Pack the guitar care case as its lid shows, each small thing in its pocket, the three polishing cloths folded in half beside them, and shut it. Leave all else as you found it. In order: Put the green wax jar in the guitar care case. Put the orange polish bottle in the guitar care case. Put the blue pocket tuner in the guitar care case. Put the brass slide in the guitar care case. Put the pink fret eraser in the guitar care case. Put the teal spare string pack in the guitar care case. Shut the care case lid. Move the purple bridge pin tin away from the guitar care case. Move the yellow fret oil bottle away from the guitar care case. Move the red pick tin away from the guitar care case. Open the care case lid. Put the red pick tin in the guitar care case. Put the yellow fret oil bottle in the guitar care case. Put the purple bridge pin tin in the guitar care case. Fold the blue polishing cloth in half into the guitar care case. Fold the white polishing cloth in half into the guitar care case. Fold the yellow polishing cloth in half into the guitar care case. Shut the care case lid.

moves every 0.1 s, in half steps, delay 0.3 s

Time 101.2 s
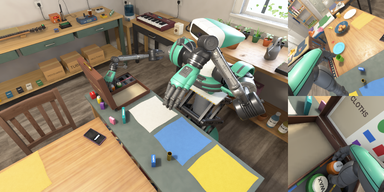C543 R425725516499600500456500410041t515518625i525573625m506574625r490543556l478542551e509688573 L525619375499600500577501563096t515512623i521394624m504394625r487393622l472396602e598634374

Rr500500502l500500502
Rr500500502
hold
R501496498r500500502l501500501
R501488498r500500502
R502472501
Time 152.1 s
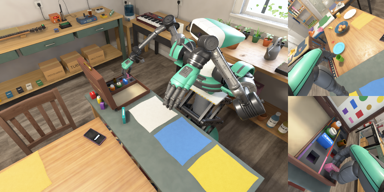C543 R451722557486598516422499437015t515529625i524559625m506560626r490542556l478542551e541631594 L525619375499600500577501563096t515512623i521394624m504394625r487393622l472396602e598634374

Rr500499506l500498504
Rt500501500l501498504
Rr500500502l500499504
Rr500500502
Rr500500502l500500503
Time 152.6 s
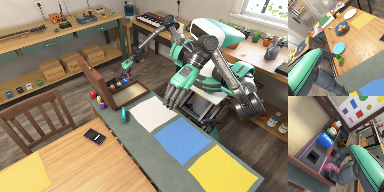C543 R451722557486598516422499437026t514526624i524566625m506567626r490540561l478540555e541631594 L525619375499600500577501563096t515512623i521394624m504394625r487393622l472396602e598634374

Rr500500502
Rr500500502
R500494500
R500488500
R503472500
R503456500
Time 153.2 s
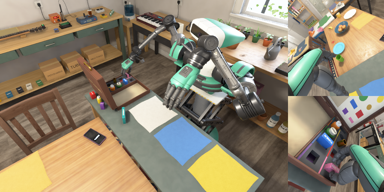C543 R451722557486598516422499437025t515527624i524567625m506567626r490540565l478539559e541631594 L525619375499600500577501563096t515512623i521394624m504394625r487393622l472396602e598634374

R502442494500502500500
R504434483
R506440467500504500500
R507456447498508499500
R511474429498510499500t500495500i500505500m500505500
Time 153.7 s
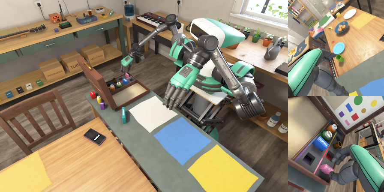C543 R451711556486598516422499438025t515527624i524567625m506567626r490540566l478539559e547629594 L525619375499600500577501563096t515512623i521394624m504394625r487393622l472396602e598634374

R512486415498512499500e471490492
R513494410500514500500e460508496
R513496408499514502500i500502500e450520498
R514496406497514500500e440528498
R514494406496514499500
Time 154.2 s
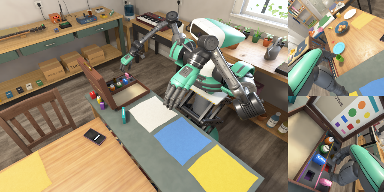C543 R454703541488598517418500443032t514523625i524570625m506571626r490540566l478539559e544624592 L525619375499600500577501563096t515512623i521394624m504394625r487393622l472396602e598634374

R514496406498514499500
R514496406498512499500
R514496406498512499500
R515496407497514500500
R515498407497514500500
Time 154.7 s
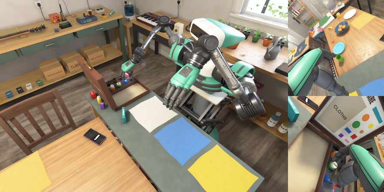C543 R458702513491598518411499455035t514522624i524572625m506572626r490540566l478539559e521636589 L525619375499600500577501563096t515512623i521394624m504394625r487393622l472396602e598634374

R515496407498514499500
R514498406500514497500e415612401
R514498406498512499500
R511498406500512500500
R505500407500512500500
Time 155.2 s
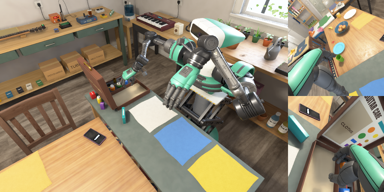C543 R462701488494598517406499467035t514522624i524572625m506572626r490540566l478539559e496663570 L525619375499600500577501563096t515512623i521394624m504394625r487393622l472396602e598634374

R494504408500512500500
R483510412500514500500
R474518417500512500500
R469524427499510502500
R472530442499508502500
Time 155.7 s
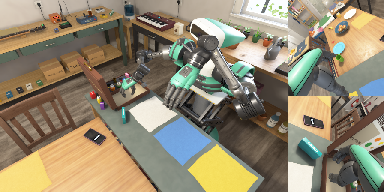C543 R462701463496598517402500478035t514522624i524572625m506572626r490540566l478539559e486678539 L525619375499600500577501563096t515512623i521394624m504394625r487393622l472396602e598634374

R477534461499506502500
R485530477
R492522488
R497512495498500499500
R498504499
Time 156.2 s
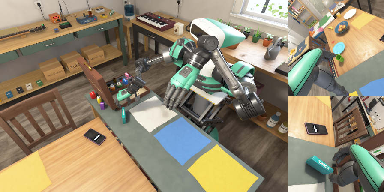C543 R456709447498598518401500487035t514522624i524572625m506572626r490540566l478539559e486681525 L525619375499600500577501563096t515512623i521394624m504394625r487393622l472396602e598634374

hold
hold
R500506500
R499514502e499498504
R499526502499500502500
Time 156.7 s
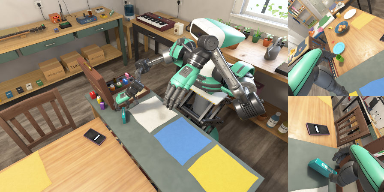C543 R455711446498598517401500487035t514522624i524572625m506572626r490540566l478539559e486682524 L525619375499600500577501563096t515512623i521394624m504394625r487393622l472396602e598634374

R497534500
R500538500
R500534500
R500524500
R500514500
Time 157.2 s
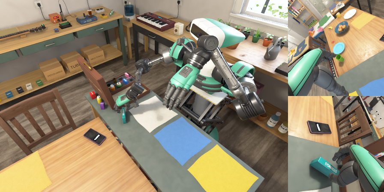C543 R454717446498599517401500487035t514522624i524572625m506572626r490540566l478539559e486683526 L525619375499600500577501563096t515512623i521394624m504394625r487393622l472396602e598634374

hold
hold
hold
Rt501506500i500495500m500494500
hold
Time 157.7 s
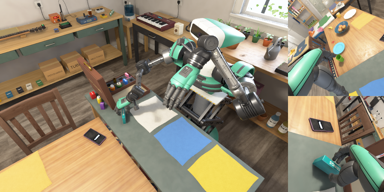C543 R454722446497599517401500487035t514522624i524572625m506572626r490540566l478539559e487685526 L525619375499600500577501563096t515512623i521394624m504394625r487393622l472396602e598634374

Ri500495500m500494500
Rt500505500i500495500m500494499
Rt500504500i500495500m500494499
Rt500504500i500495500m500494500
Rt500504500i500494500m500495500
Rt499500500i500494500m500501500
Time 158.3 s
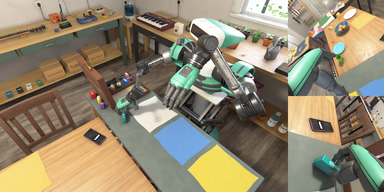C543 R454722446497599517401500487018t515530625i524564626m506563625r490540566l478539559e487685526 L525619375499600500577501563096t515512623i521394624m504394625r487393622l472396602e598634374

Rt500502499i500498499m500498499
R500500500t500507498i499498499m500496499
Rt501512497i499497498m500494498r500500497l501501498
Rt501514496i499495498m499494497
Rr500500497l501501497
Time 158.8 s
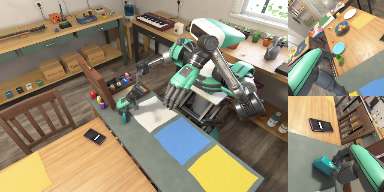C543 R454722446497599517401500487015t515530625i524560625m506560626r490540566l478539559e487685526 L525619375499600500577501563096t515512623i521394624m504394625r487393622l472396602e598634374

Rr500500497
Rt501512497m500494498r500500497l500500498
Rr500500497l500500498
hold
Rr500501497l500501498
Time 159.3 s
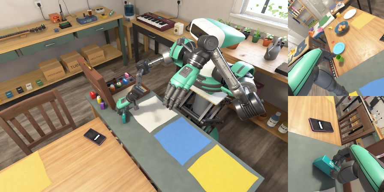C543 R454722446497599517401500487013t515532624i524561625m506560625r490540561l479540556e487685526 L525619375499600500577501563096t515512623i521394624m504394625r487393622l472396602e598634374

hold
R502496501
R502488501m500493497r499501498l500501498
R503474503
R505460504
R505444507r500502499l500500499
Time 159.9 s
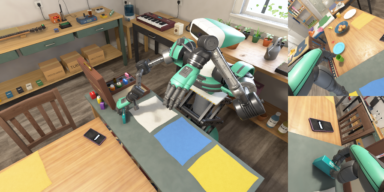C543 R454722446497599517401500487013t515532624i524561625m506560626r490541558l479541553e487685526 L525619375499600500577501563096t515512623i521394624m504394625r487393622l472396602e598634374

R508430512500498500500
R515428520500496500500e490472512
R521438532501492498500e492472527
R522454546503488500500
R522468559502482501500
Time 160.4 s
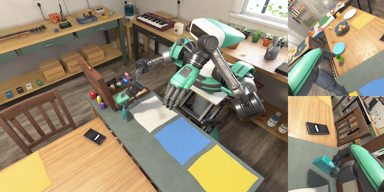C543 R456708448497599516401499486013t515532624i524561625m507560625r490543556l478542551e485680527 L525619375499600500577501563096t515512623i521394624m504394625r487393622l472396602e598634374

R514480565500480500500
R499486568501482498500
R479492568501484498500
R463496568501484498500
R452498566500484500500
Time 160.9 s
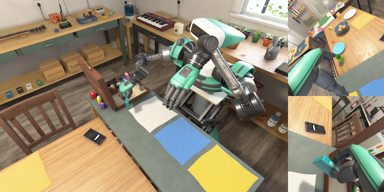C543 R460698462494598516404499472013t515532624i524561625m507560625r490543556l478542551e486675545 L525619375499600500577501563096t515512623i521394624m504394625r487393622l472396602e598634374

R447498566500486500500
R445498566500486500500
R445498566500486500500
R445498566500486500500
R445498566500486500500
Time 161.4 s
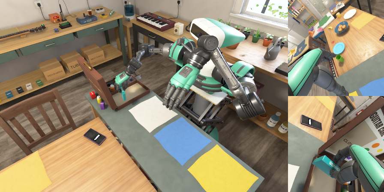C543 R450698479493598516408500460013t516532624i524561625m507560625r490543556l478542551e492668563 L525619375499600500577501563096t515512623i521394624m504394625r487393622l472396602e598634374

R445500566500486500500
R445500566500486500500
R444500563500486500500
R444500560499488502500
R442506553499490502500
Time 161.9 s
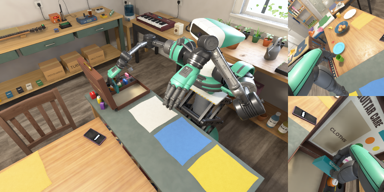C543 R433698498491598515415501447013t516532624i524561625m507560625r490543556l478542551e502654578 L525619375499600500577501563096t515512623i521394624m504394625r487393622l472396602e598634374

R441512545500490500500
R444524532500492500500
R449538518
R463546508
R478546502
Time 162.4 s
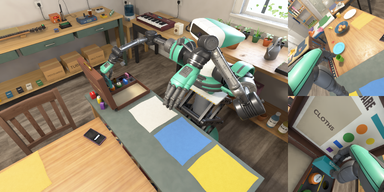C543 R417700512489599513422500438013t516532624i524561625m507560625r490543556l478542551e502654578 L525619375499600500577501563096t515512623i521394624m504394625r487393622l472396602e598634374

R490536500502500501500
R497524500
R500512500
hold
hold
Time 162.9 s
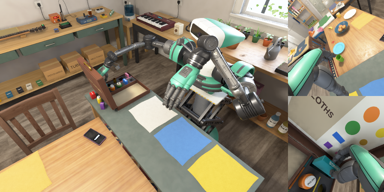C543 R410711514489598514422500437013t516532624i524561625m507560625r490543556l478542551e500659575 L525619375499600500577501563096t515512623i521394624m504394625r487393622l472396602e598634374

R500498500
hold
R500500500500498500500
R500502500
R499504502500496500500
R499504502500496500500
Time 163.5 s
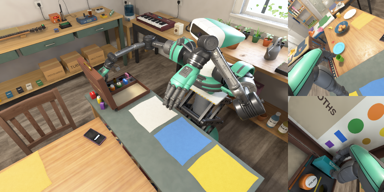C543 R410712514489598514422500437013t516532624i524561625m507560625r490543556l478542551e500660575 L525619375499600500577501563096t515512623i521394624m504394625r487393622l472396602e598634374

R502504501
R502506501500498500500
R500508500
R500510500
R500510500
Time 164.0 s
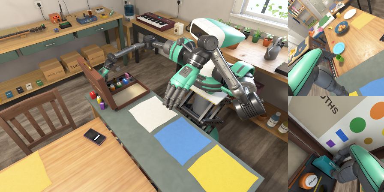C543 R410713514489598514424500435013t516532624i524561625m507560625r490543556l478542551e500660575 L525619375499600500577501563096t515512623i521394624m504394625r487393622l472396602e598634374

R500508500i499496499m499492496
R500508500
R500510500
R500510500
R502510501
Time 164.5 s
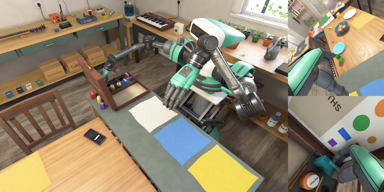C543 R410716514489598514424500435013t516532625i524561625m506560625r490543556l478542551e500661575 L525619375499600500577501563096t515512623i521394624m504394625r487393622l472396602e598634374

R502508501
R500508500
R500508500
R500510500
R500506500
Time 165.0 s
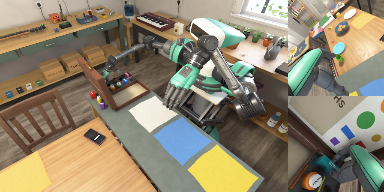C543 R410719514489598514424500435013t516532625i524561625m506560625r490543556l478542551e500661575 L525619375499600500577501563096t515512623i521394624m504394625r487393622l472396602e598634374

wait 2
Rt500506499i500498500m500496499
Rt501500500i500499500m500499500
Rt500499500i500501500m500501500
Rt500499500i500502500m500502500
Rt500498500i500503500m500503500
Rt500498500i500503500m500503500
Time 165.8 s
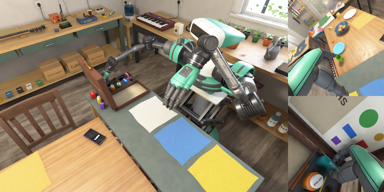C543 R410720514488598514424500435015t516530625i524561626m506560626r490543556l478542551e499662574 L525619375499600500577501563096t515512623i521394624m504394625r487393622l472396602e598634374

R500500500t500495500i500505500m500506500r500498504l500499503
Rr500499503
Rr500498507l501498506
Rr500500504l501500503
Rr500500504l500500503
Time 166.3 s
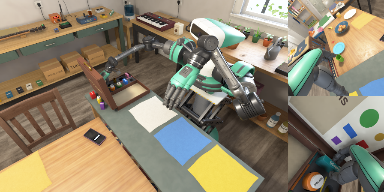C543 R410721514488598514424500435026t516526625i524567626m507567625r490542558l478541553e499662574 L525619375499600500577501563096t515512623i521394624m504394625r487393622l472396602e598634374

Rr500500502l500500502
Rr500500502
hold
Rt500501500r500499501l501500501
Rr500499501
hold
R500494500r500500501l500499501
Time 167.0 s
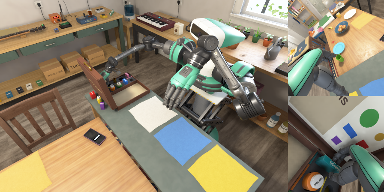C543 R410721514488598514424500435027t516525625i524568626m507568626r490541565l479540559e499662574 L525619375499600500577501563096t515512623i521394624m504394625r487393622l472396602e598634374

R502488501r500500501
R502474501
R500456500
R501436498
R504420498497500500500
R508410496494500498500
R511408496490502497500
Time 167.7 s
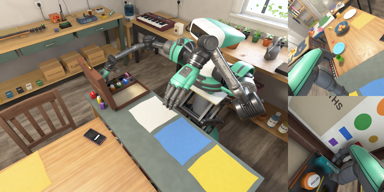C543 R410714514488598514424500435027t516526625i524568626m507568626r490540566l478539560e500660575 L525619375499600500577501563096t515512623i521394624m504394625r487393622l472396602e598634374

R515408494488502496500t499497500i500503500m500503500
R516408493488500496500
R515408491488500496500
R515408491488502496500
R516408490487502494500e487498487
